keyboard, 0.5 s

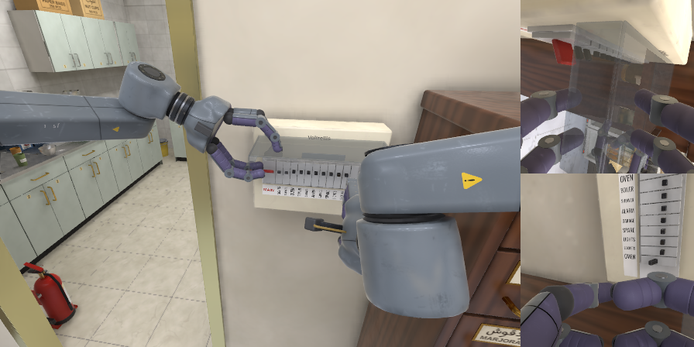R 183 298 397, 19 48 85, 14 -88 46, 0, tips 0 0 176, 22 13 130, -22 14 130, -22 -14 130. L 12 206 507, 85 53 4, 52 -85 3, 49, tips 22 34 175, 22 -34 175, -22 -33 175, -22 33 175. Camera 1784, 0 44 90, 100 0 0

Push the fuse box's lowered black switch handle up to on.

R> d15 f4 w20 i6 e1 l1 L> d1 r11 w4 k7 j1 x17 thumb 0 -7 -2 index 0 8 -2 middle 0 7 -1 ring 0 -8 -1
